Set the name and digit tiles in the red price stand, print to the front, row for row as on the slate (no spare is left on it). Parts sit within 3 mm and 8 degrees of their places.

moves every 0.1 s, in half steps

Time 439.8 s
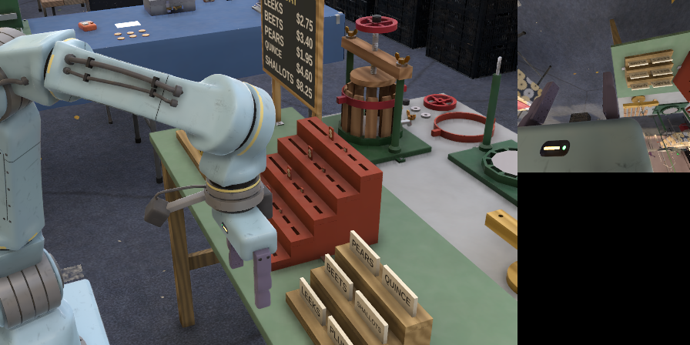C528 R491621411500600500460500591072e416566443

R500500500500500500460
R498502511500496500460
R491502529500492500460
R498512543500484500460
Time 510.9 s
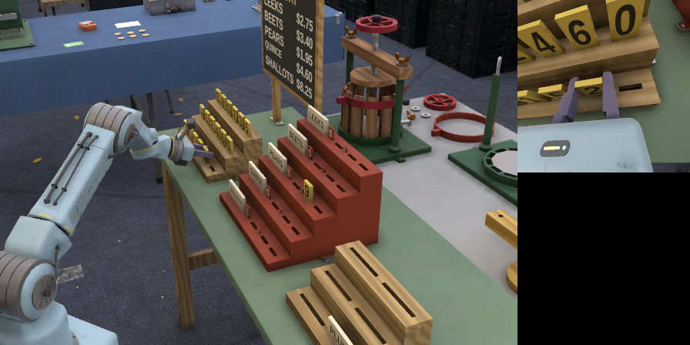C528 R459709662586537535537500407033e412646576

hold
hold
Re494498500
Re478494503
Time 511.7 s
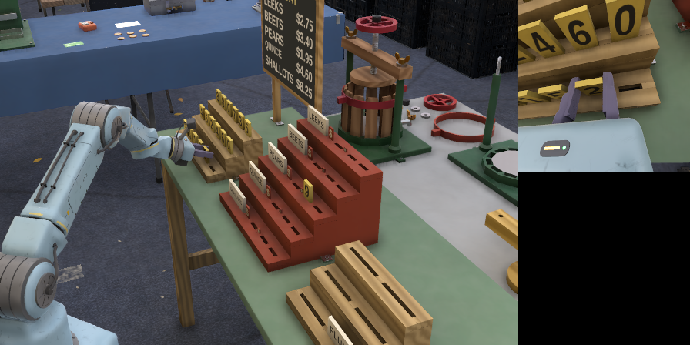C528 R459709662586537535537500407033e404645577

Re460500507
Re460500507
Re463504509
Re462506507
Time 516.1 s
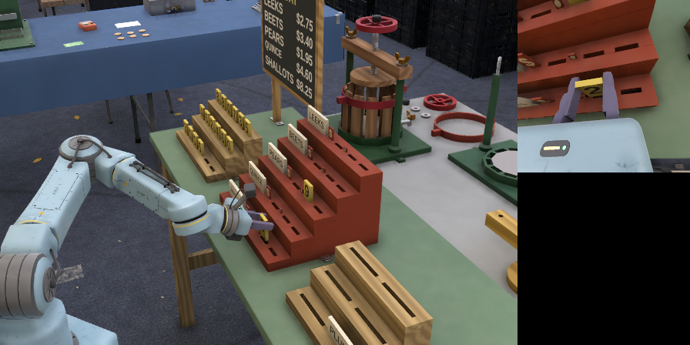C528 R501704561586538535538500407033e391671587

hold
hold
R500502500
R499506498500502500500
R501508497
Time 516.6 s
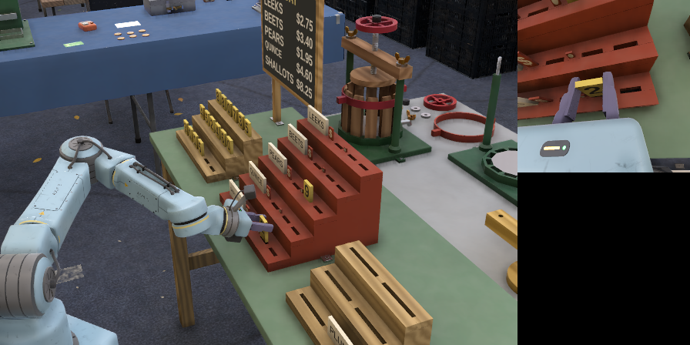C528 R501705560586539534537500407033e390672587

R501510497
R500512500
R500512500
R500510500
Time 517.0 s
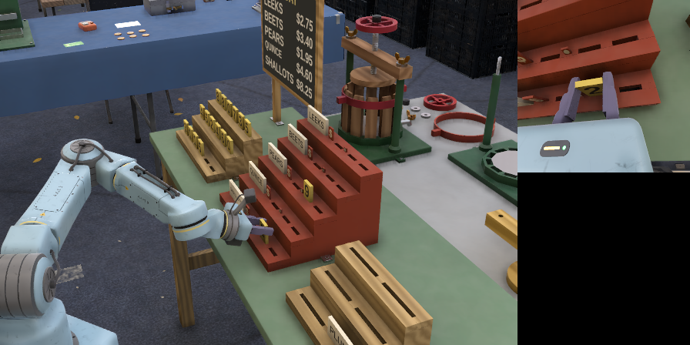C528 R501707560586538534537500407033e391674587

R500512500
R500510500
R500506500
hold
R500502500500500500500
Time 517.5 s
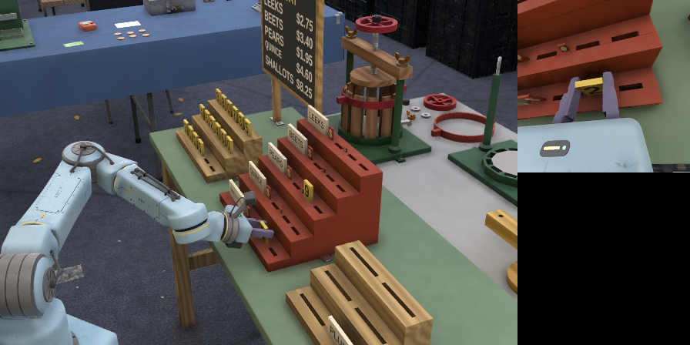C528 R501709560586538534537500407033e391675587

hold
R500502500500500500510
R500502500500500500507
hold
hold
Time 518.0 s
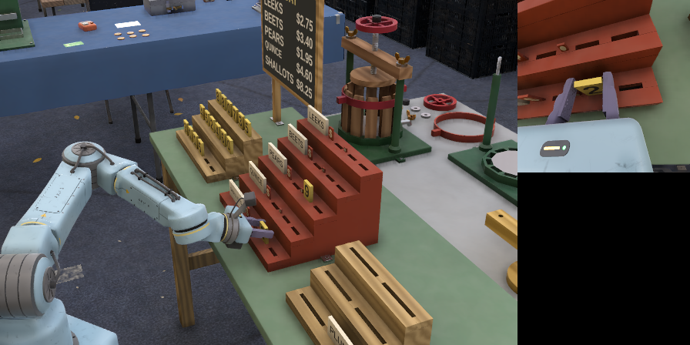C528 R501709560586538534537500407040e391676587

hold
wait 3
R501474497
R499448498e496460495
R493442511e480462496
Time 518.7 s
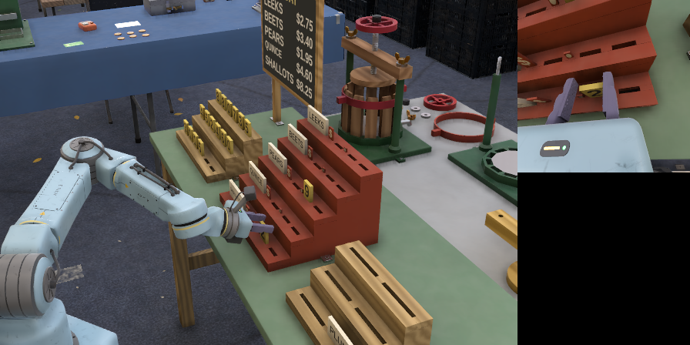C528 R501703560586538534537500407040e391671587

R488450534
R484464563
R477480586
R474486598
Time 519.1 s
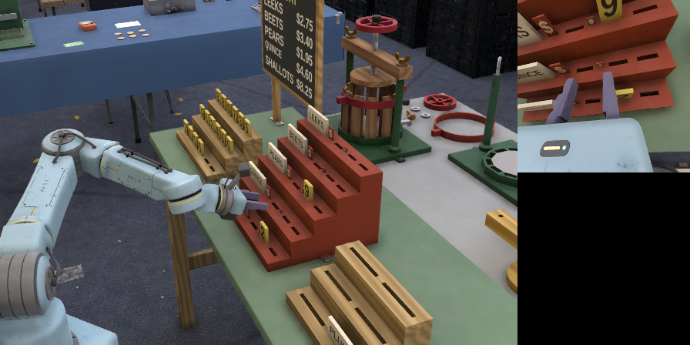C528 R498696572586538534537500407040e379667586

R477486599
R479486598
R479486600
R479484600e472486493
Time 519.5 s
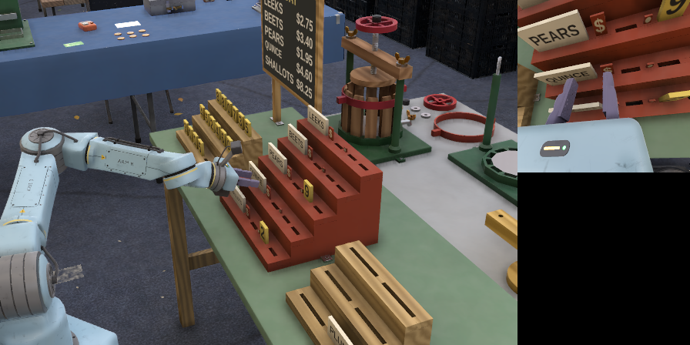C528 R493693594586538534537500407040e369664585

R479484600500498500500
R479486598
R478486596
R479488592
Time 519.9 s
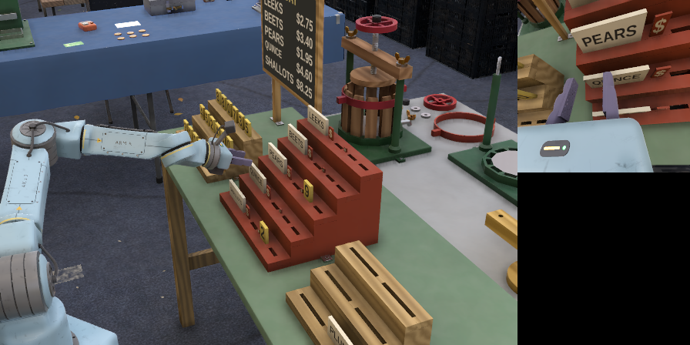C528 R489690613586538534537500407040e365657583

R480488589
R484490577
R484492565
R487492560499500498500e558432472
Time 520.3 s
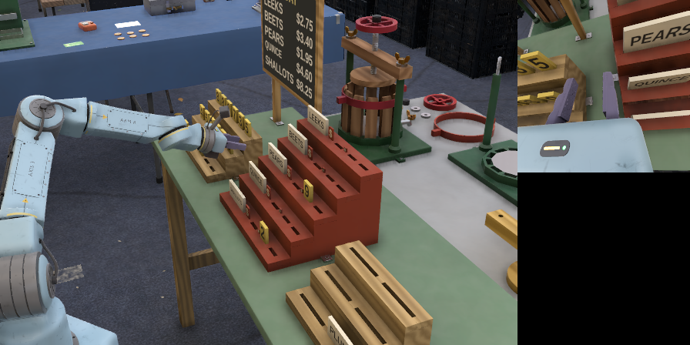C528 R484688633586538534537500407040e374640577

R482494565
R475504581
R475508581
R478516567
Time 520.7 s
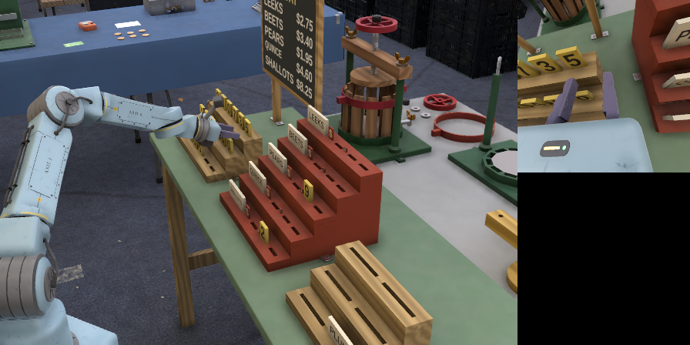C528 R480687647586537534537499407040e385636576

R485520543
R494518519
R499510504
R500504500
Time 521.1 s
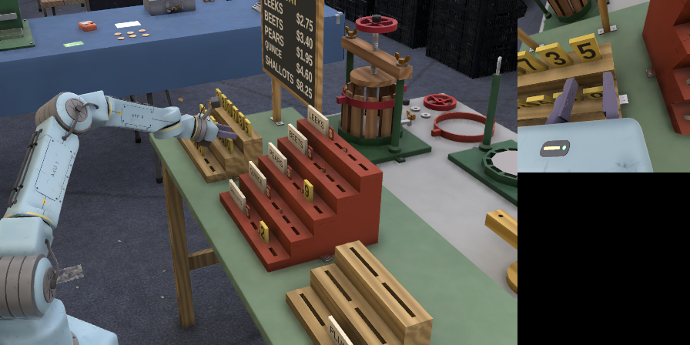C528 R477691655586538534537499407040e387640578

hold
hold
hold
R499516503
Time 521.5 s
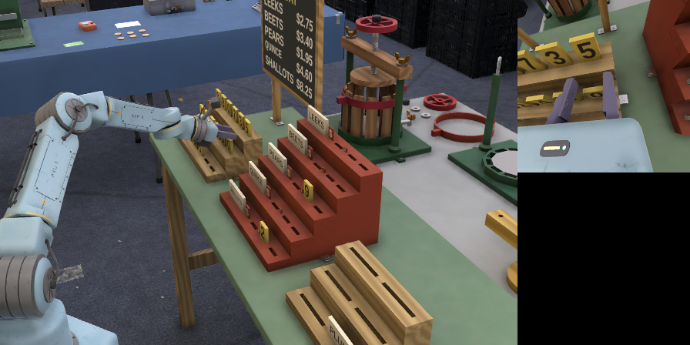C528 R477691655586538534538499407040e387640578

R499532504502500499500
R499538504
R499528503
R499516503
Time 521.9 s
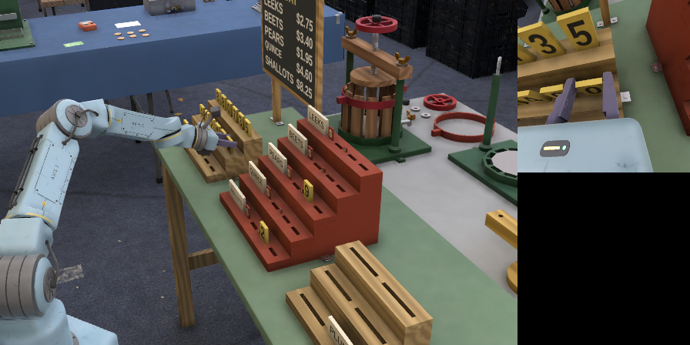C528 R477698656586537535537500407040e386646580

hold
hold
R501502502501498502460
hold
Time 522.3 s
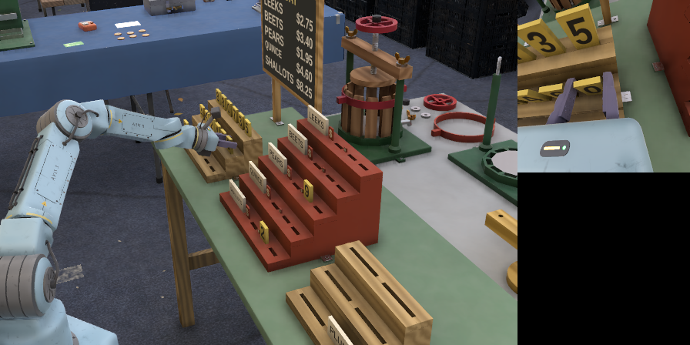C528 R477699656586537535538500408036e386646580

R500500500500500500500
hold
hold
R500500500
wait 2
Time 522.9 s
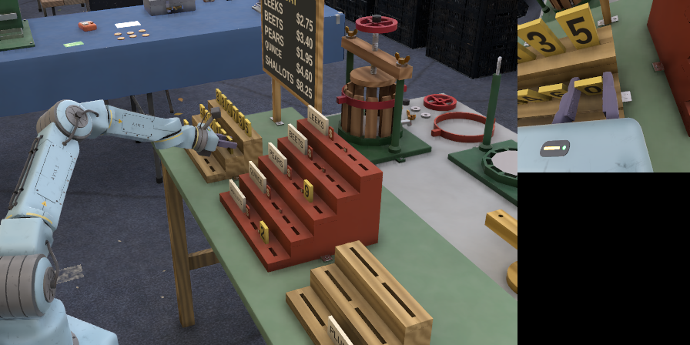C528 R477699656586537535538500407033e386646580

R500482500
R499462496
R496452482
R495456461
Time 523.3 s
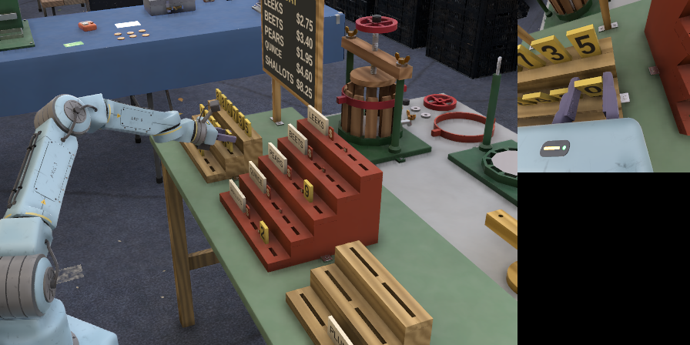C528 R477692654586537535538500407033e385641578

R496470434
R499488410
R508500413
R519502426
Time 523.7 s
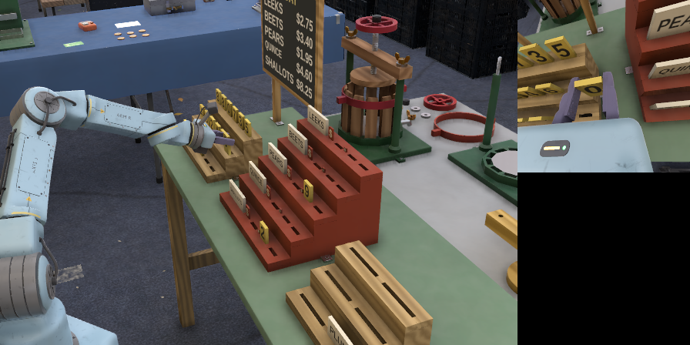C528 R477688638586537536538500408033e372637576

R525502430498502501500e440576527
R526498423e454584526
R535496410e474578524
R539496404e496560518
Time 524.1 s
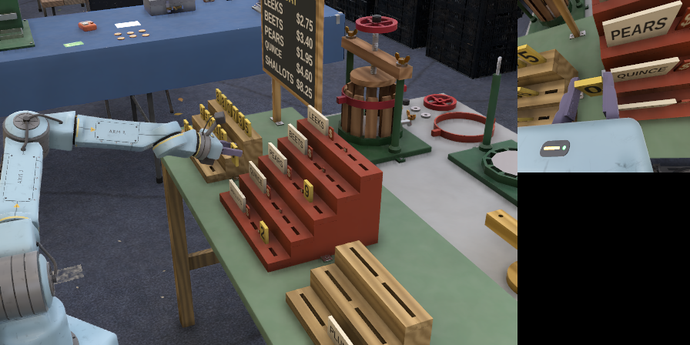C528 R483688620586538535538500407033e362654581

R541496403
R540496402
R541496403
R541498403
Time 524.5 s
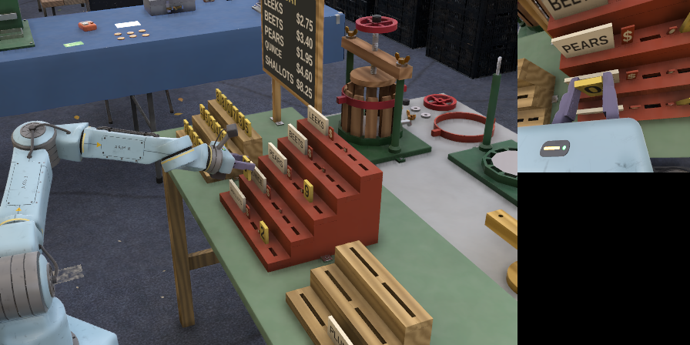C528 R492687599586538535538500407033e367660584

R541498403
R540498402
R543498403
R547500403e578496501
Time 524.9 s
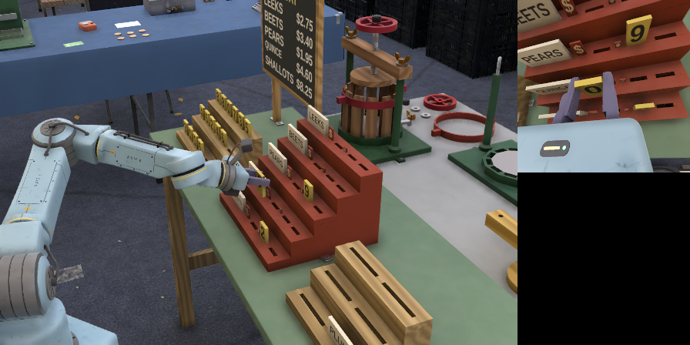C528 R500686581586538535538500407033e380659585

R550504407e585492496
R557510413e594492491
R563514419
R555522439
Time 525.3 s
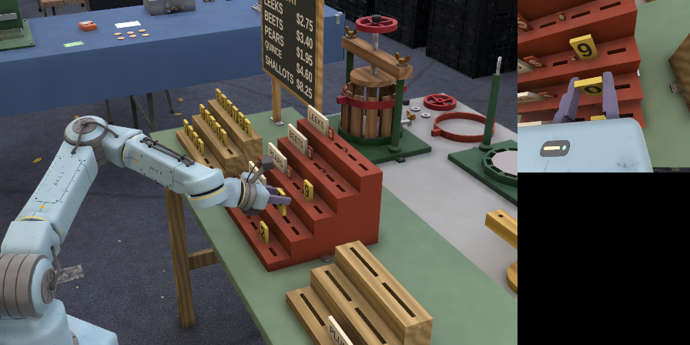C528 R513688559586538535538500407033e401657583

R541528460
R521524482
R508518493
R500508500
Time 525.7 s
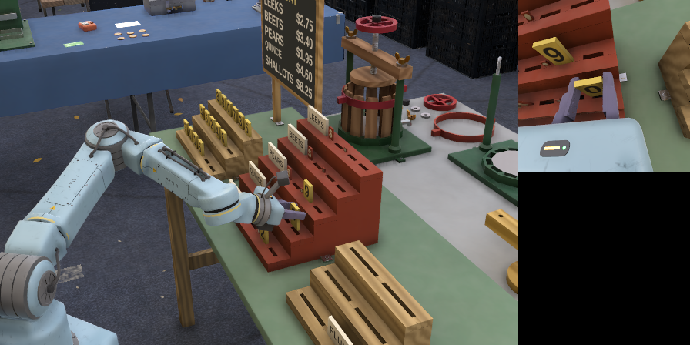C528 R519693554586538535538500407033e410660581

hold
hold
hold
R500504500500502500500
R500510500500504500500
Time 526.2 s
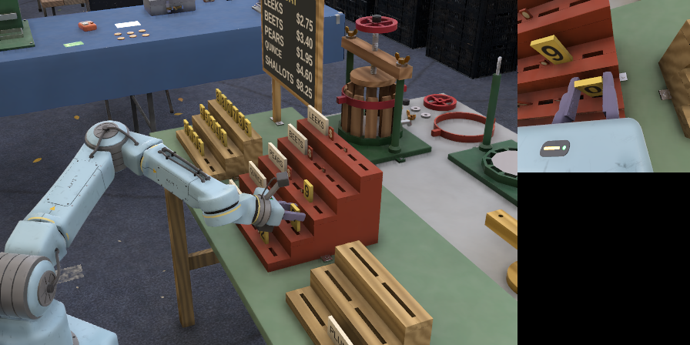C528 R519694554586538534537500407033e409660582

R498512501500504500500
R498512501
R500512500
R502512499
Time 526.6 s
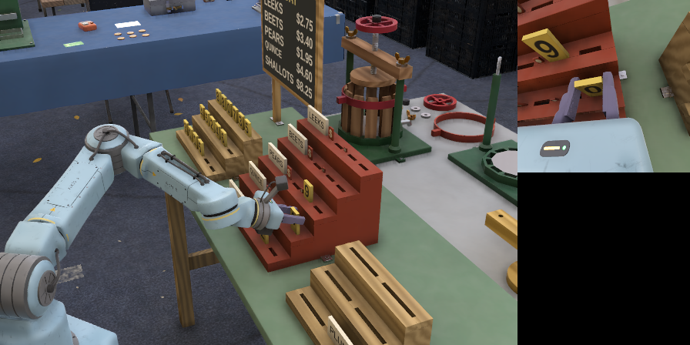C528 R519696554587538533535500406033e409663582

R500512500
R500510500
R500512500
R501508502
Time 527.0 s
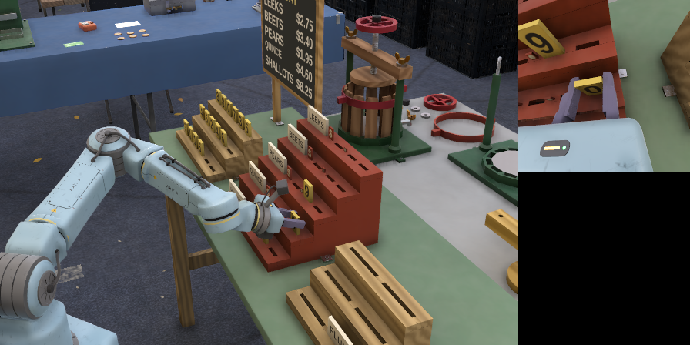C528 R519698553587538533535500406033e409664582

hold
hold
R500500500500500500500
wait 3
R500500500500500500510
R500500500500500500506
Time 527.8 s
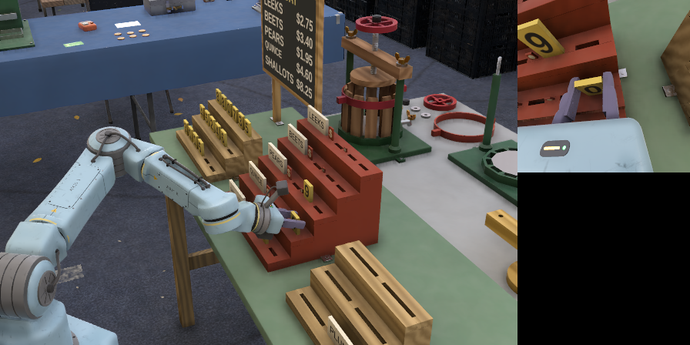C528 R519698553587537533535500406033e409664582

hold
hold
hold
hold
